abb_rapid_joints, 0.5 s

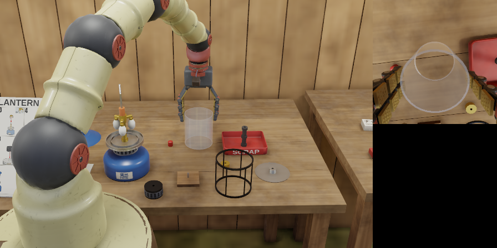R joints 19 51 18 56 0 54 -17, 755 -250 116, 0 -1 -100, -4 -100 0, 99. Torso joints 247. Base. Camera -600 -268 825, 88 4 -48, 4 -100 -1
MoveAbsJ [19.0,50.6,18.0,56.4,-0.3,54.4,-16.8], vmax, fine, tool0;
g_MoveTo 99.0;
Set_torso [246.8];
Set_base [0.0,0.0,0.0];

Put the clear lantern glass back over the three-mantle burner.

MoveAbsJ [18.6,42.5,15.4,59.0,-0.2,62.6,-16.4], vmax, fine, tool0;
g_MoveTo 91.3;
